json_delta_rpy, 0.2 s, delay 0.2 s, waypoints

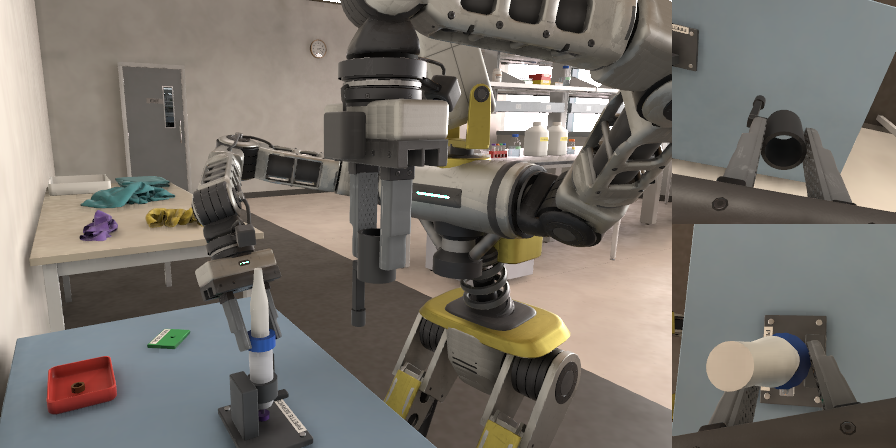R 446 -28 907, -4 50 -87, 100 9 0, 42. L 484 261 1105, 0 0 -100, 15 99 0, 32. Base. Camera 755 553 1208, -60 -77 -20, -79 61 0

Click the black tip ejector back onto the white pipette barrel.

{"right": {"position": {"x": -0.4, "y": 1.3, "z": -0.1}, "rotation": {"roll": -0.1, "pitch": 0.0, "yaw": -34.6}, "grip": 0.26}, "left": {"position": {"x": 0.3, "y": -0.4, "z": -0.7}, "rotation": {"roll": 0.0, "pitch": 0.4, "yaw": 0.0}, "grip": 0.17}, "base": {"forward": 0.0, "left": 0.2, "turn_left": 0.0}}
